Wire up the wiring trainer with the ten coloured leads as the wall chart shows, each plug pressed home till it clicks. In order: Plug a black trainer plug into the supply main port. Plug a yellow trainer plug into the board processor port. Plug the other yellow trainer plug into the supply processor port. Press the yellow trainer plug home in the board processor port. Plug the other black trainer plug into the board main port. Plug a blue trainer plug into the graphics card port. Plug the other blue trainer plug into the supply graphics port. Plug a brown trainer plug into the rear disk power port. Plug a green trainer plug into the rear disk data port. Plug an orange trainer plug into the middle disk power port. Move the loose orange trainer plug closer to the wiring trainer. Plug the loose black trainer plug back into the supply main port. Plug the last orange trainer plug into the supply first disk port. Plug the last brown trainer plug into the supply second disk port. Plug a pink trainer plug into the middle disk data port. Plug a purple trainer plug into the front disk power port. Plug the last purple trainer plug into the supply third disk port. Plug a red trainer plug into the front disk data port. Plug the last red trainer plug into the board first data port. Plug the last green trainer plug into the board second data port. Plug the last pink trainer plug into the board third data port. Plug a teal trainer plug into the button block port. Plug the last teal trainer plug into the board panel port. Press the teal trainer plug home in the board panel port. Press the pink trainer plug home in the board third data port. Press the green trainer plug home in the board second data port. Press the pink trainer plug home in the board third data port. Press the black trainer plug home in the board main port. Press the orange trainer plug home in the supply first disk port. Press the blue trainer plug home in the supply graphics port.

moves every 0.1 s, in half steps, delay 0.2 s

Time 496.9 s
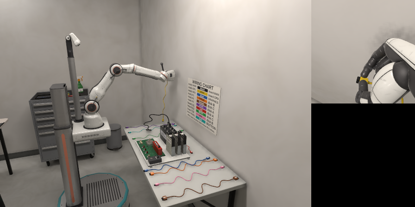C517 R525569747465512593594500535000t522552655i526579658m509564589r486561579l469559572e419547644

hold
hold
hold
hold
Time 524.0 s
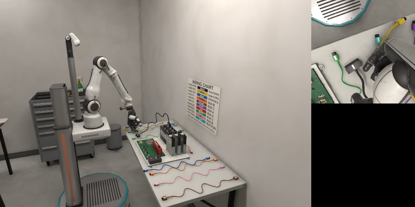C517 R460684661570556456459582540040t522524669i522609671m509562605r486557594l470555584e388533644

R483456509
R492476504
hold
hold
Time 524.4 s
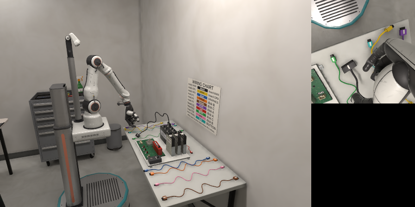C517 R454673665571556457459582540040t522524669i522609671m509562605r486557594l470555584e379530638

hold
R503496512501498498500t500501498i500499497
R508492529502496497500t501506489i502493487
R514492550507496495500t502512486i502489486
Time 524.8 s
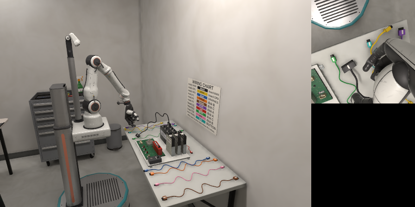C517 R454672665570556456459582540040t522524669i522609671m509562605r486557594l470555584e378530637

R523496564512498494500t502511489i502489491
R524500557512502494500t501510496i501490498
R518500542512504494500t501506499i501495500
R508500522i501496500
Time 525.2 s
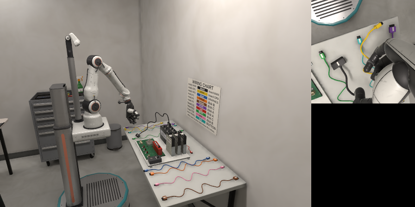C517 R457671675573556460461582543023t523535656i524598657m509562605r486557594l470555584e380531640

Rt501503500i500498500
Rt500500499i500497499m500500499
Rt500506497i501492496m500500496r500501497l501501497
Rt500499500i500499500m499500500r499500500l501500500 B499500500
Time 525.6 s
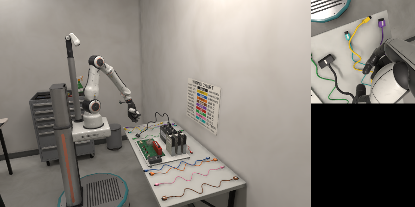C517 R460672681573556461464580548015t524541655i525592657m509562605r486557594l470555584e382531643

Rt500504499i500496499m500500499r500500499l500500499 B492503500
Rt500498502i499504502m500500503r500500502l500500502 B480508500
Rr500500501 B466514500
B456519500
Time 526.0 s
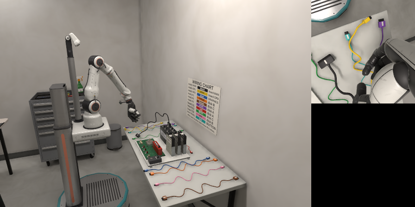C517 R459672681573556462464580548010t524543654i525588656m509562604r486557593l470555583e381531643

B450522500
B447522500
B448521500
B456518500
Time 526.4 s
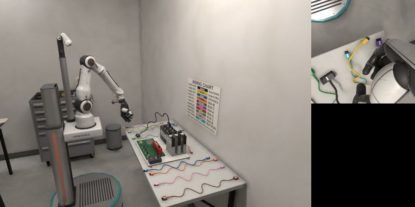C517 R439671682573556462464580548012t524543655i525590656m509562606r486557594l470556584e361531643

B466514500
B479509500
hold
hold
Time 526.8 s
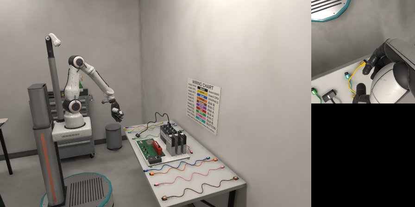C517 R418671683574556462464580548012t524543655i525590656m509562606r486557594l470556584e340531644

R510502516507504498500 B500500500
R514502537514508496500
R520502555522512495500
R529506564529516495500
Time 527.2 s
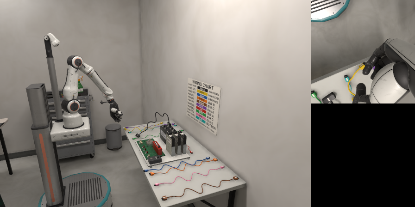C517 R417672685574556462465579550012t524543655i525590656m509562606r486557594l470556584e339531645

R532508566535520497500
R530508562540524498500
R529508551541526500500
R524510540540526504500
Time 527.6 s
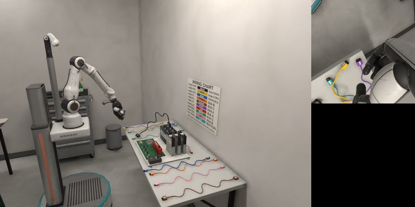C517 R422673698570561464475569568012t524543655i525590656m509562606r486557594l470556584e342533650

R519510531541528507500
R517510521539528508500
R513510510537528511500
R512508502536528513500
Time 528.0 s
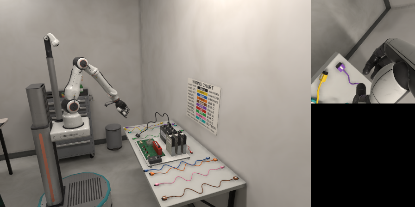C517 R427676708561573469491546589012t524543655i525590657m509562606r486557594l470556584e347535652

R508508493535528517500
R506510487533530519500
R502510478532530521500
R500508474531530522500
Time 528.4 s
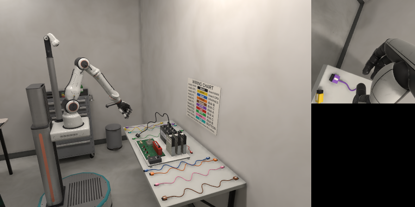C517 R428679710549584476506524597012t524543655i525590657m509562606r486557594l470556584e350535650

R496510469530532524500
R495512465527532524500
R493512461526532526500
R491512457524532527500
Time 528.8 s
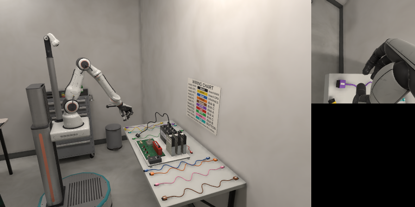C517 R428682707530595489526504597012t524543655i525590657m509562606r486557594l470556584e354536647

R489512453524532527500
R487514452523532526500
R487514452522532527500
R486514450520532529500
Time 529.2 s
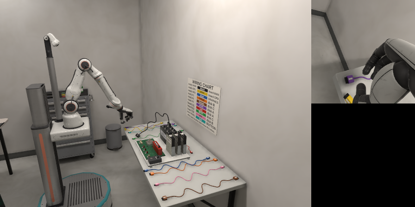C517 R425685699509600503549493587012t524543655i525590657m509562606r486557594l470556584e358536643

R488512454520530526500
R488512460517528524500
R491510470512520517500
R492508478509514515500
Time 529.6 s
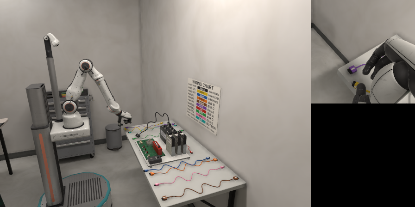C517 R421688689489597522572492569012t524543655i525590657m509562606r486557594l470556584e363538638

R494508488505510509500
R498506493503506505500
R498502496502502504500
hold
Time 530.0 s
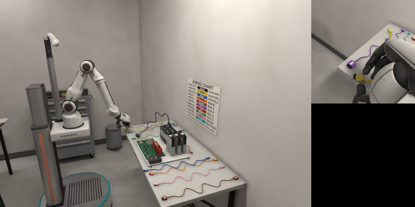C517 R419690684482593532581496559012t524543655i525590657m509562606r486557594l470556584e366540635

hold
hold
R507504513498502499500
R516512525497502500500
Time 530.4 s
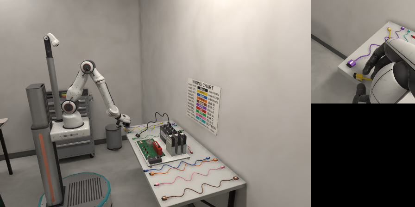C517 R419691684480592533581497558012t524543655i525590657m509562606r486557594l470556584e367540634

R516524528496500502500
R514530524496500502500
R509532515
R505528507
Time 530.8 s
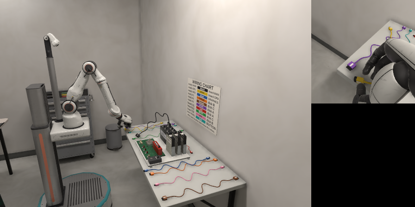C517 R422694688480593531582499558012t524543655i525590657m509562606r486557594l470556584e370542637

R500522500
R500514500
R500508500
R498504499
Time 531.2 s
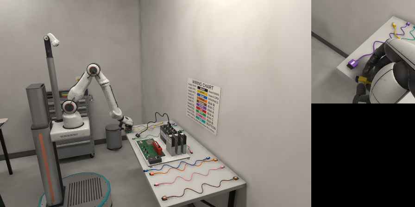C517 R423700690479593530582500558012t524543655i525590657m509562606r486557594l470556584e376546640

R498502499
hold
hold
hold
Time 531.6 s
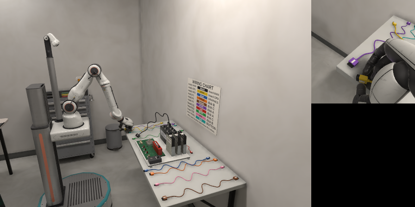C517 R423702691480593530582499558012t524543655i525590657m509562606r486557594l470556584e378547640

R500498497t500506500i501495500
hold
R500498497i501495500
Rt500503500i500495500
Ri500495500
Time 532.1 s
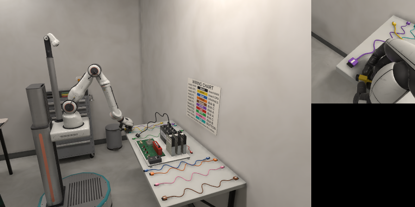C517 R423702690480593530582499558005t524548655i525586657m509562606r486557594l470556584e378547640

Rt500502500i500495500
Rt500503500i501495500
Rt500504500i500499500
Rt501505497i501495497m500500498r500500499l500500499
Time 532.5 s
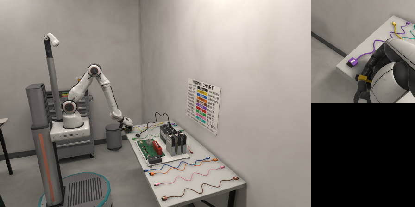C517 R423702690480593530582499558001t524550655i526582657m509562605r486557594l470556584e378547640

Rt502510494i502489494m500500495r500500496l501500496
Rt502515492i503484491
Rt502514493m500500495r500500496l501501496
Rt501515493i503484491m500500495r500500496l501501496
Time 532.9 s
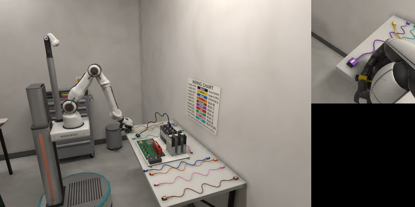C517 R423702690480593530582499558000t525552654i526580657m509562602r486557591l470556582e378547640

R501492498500500497500r500500496
R502482497501500493500m500500496r500501496l500501497
R508470496502502488500m500500496r500501496l500501497
R514460496500502484500
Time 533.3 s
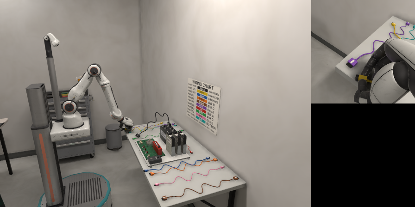C517 R424701690481593530582498557000t525552654i526580657m509562597r486557586l470557578e377547640

R526448493500502477500m500500496r500501496l500501497
R539434490499504469500
R551426484497506465500m500501497r499502498l500501498
R555428480495508465500
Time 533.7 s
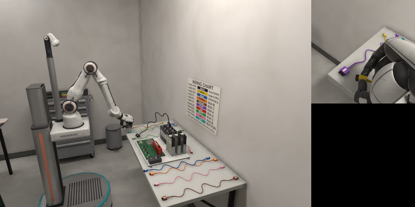C517 R429691689496595531582486556000t525552654i526580657m509562592r486558582l469558574e371542639

R561432474493508464500m500502499r499502499l500501499
R564434471490510461500
R565440467486512463500
R565448463483514466500
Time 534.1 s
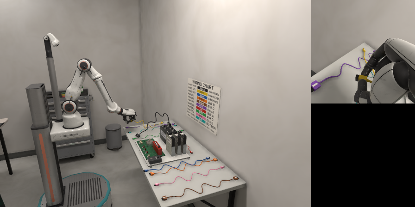C517 R443676684523594526578466552000t525552654i526580657m509564589r486560580l469559572e360537636

R569456458481516467500
R567464454476516469500
R565476447473520473500
R564486441469522475500
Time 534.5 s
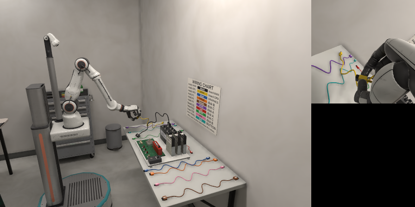C517 R457666677545588514574455549000t525552654i526580657m509564589r485560580l469560572e356535636

R560500438465522480500
R555512437463524486500
R547524435462524493500
R542534434461524497500
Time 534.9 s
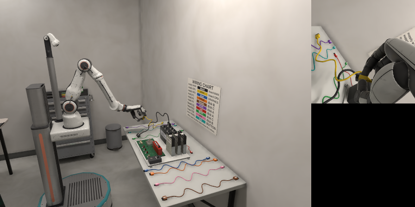C517 R474663661560578484574453549000t525552654i526580657m509564589r485560580l469560572e360537638

R537544435462524500500
R531554435461524505500
R524560437461524507500
R519562441464522510500
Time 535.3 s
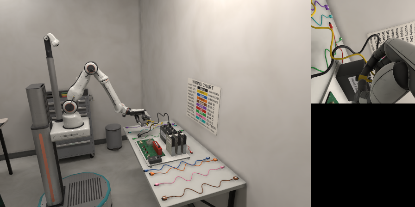C517 R482669647557571457580464547000t525552654i526580657m509564589r485560580l469560572e371543641

R514560450467520512500
R510554459473518512500
R504540472480512509500
R501532480485508509500
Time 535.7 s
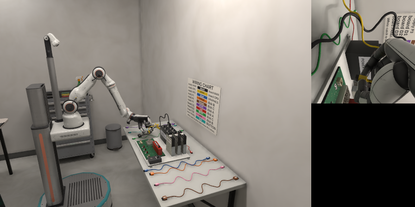C517 R486683632541559430591484539000t525552654i526580657m509564589r485560580l469560572e384554646

R502520488491506505500
R501514493495504503500
R500508497496502502500
R500506497496502502500
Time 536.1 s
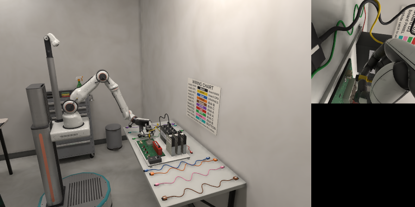C517 R487689628533554422594493534000t525552654i526580657m509564589r485560580l469560572e389560649

hold
hold
hold
hold
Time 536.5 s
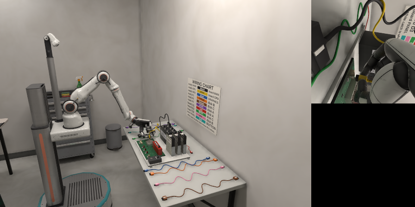C517 R487690627531552421594495534000t525552654i526580657m509564589r485560580l469560572e391562650

R500500500500498500500
R502500504
R502502507499496502500t501514494i503484490r500501499
R502502507497496500500
R500502503
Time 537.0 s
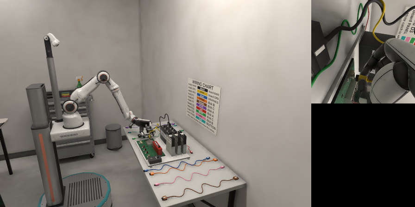C517 R487690628532552421594495534000t525552654i526580657m509564589r485560580l469560572e391562650

R500502500500498500500
R498504499
R498506499
R498504499
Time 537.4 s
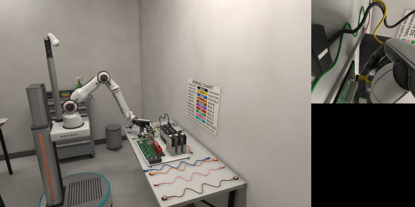C517 R488691629534551421593496537000t525552654i526580657m509564589r486561579l469560572e391563650

R498504499
hold
hold
hold
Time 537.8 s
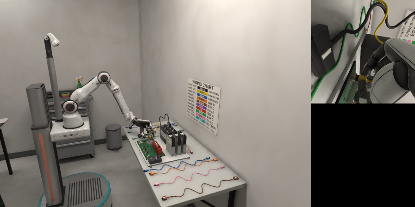C517 R488692629534551421593496537000t525552654i526580657m509564589r486561579l469560572e392564650

R496504499497500495500
R496508499495500491500
R496510499497500490500
R496514499501500493500
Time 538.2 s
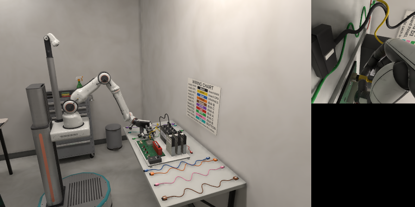C517 R488692629535549420593494537000t524552654i526580657m509564589r486561579l469560572e392565651

R496518499501500496500
R496518499501500496500
R496516499
R496516499
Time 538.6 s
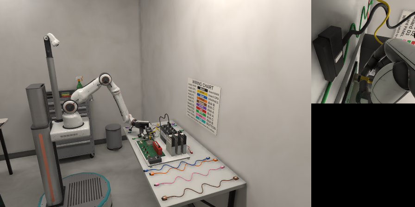C517 R488693629538548421592489537000t521553654i526580657m509564589r486561579l469560572e394567652

R497514498t506514494i503483490
R497510498
R497504498499500504500
R498498499498500506500
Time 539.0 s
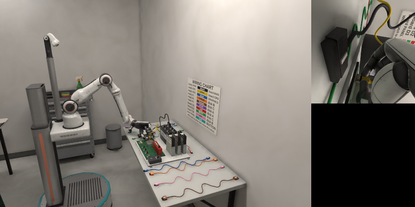C517 R488694629538547421592488537000t521552654i526580657m509564589r486561579l469560572e395569652

R498498499499500504500
hold
hold
R497502500489500494500
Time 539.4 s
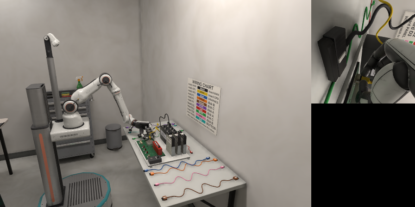C517 R488694629537548420592491537000t522552654i526579657m509564589r486561579l469560572e394568652

R498506503480500489500
R496510505485500490500
R496514502493500492500t506514494
R496516499498500493500
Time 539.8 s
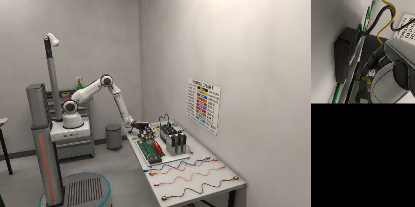C517 R488694629539539417592490538000t522552654i526579657m509564589r486561579l469560572e396571654

R496518499t505515492i503485491
hold
R497514498
R497508498497502500500
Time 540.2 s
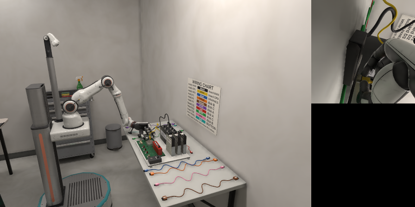C517 R488695630541538417591488539000t519552654i526580657m509564589r486561579l469560572e397574655

R498502496499502502500
R497500498499502502500
hold
R497502498
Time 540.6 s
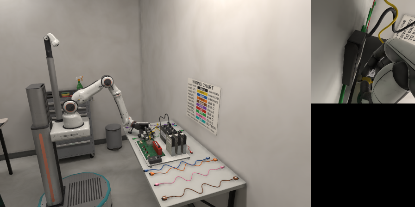C517 R488695630540539417592490539000t519552654i526579657m509564589r486561579l469560572e397573655

hold
Rt505511495i502488494
R498500499503500500500t502504498i501496498
R498496499504500501500t500499500i500501500
R498496499506500502500t500498500
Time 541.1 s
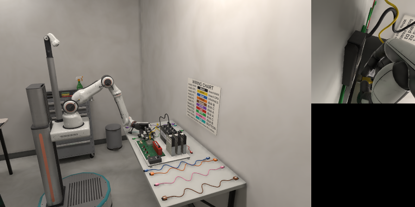C517 R488695630539538416592490538000t519552654i526579657m509564589r486561579l469560572e397573655

R498494499509500502500t500498500i500502500
R499492502512500504500t500497500i500502500
R495490506513500506500t501494500i499507499m500499502r500499502l500499502
R493488512513500506500t503493500i499509499m500499508
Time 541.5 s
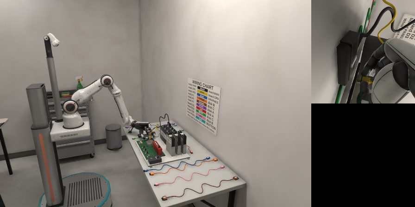C517 R488695630539542418592490538000t519551654i526581657m509564589r486561579l469560572e396571654

R489484517515500504500t504495501m500497511r500497508l501497507
R485480522515500504500m500498510r500498506l502496506
R481478523512500504500t502499501m499500507r500496506l501498507
R481474523510500503500m499501505r500498505l501499505
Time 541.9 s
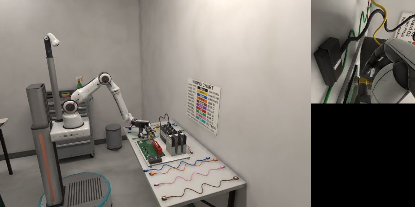C517 R486693632537552423592489537011t522544654i525590656m509562597r486559583l468558575e392565652

R481476518t501500500l500501504
R488486508i500499500m500500502r500500503l501500503
R494496501502500501500r500501502
Rr500501502
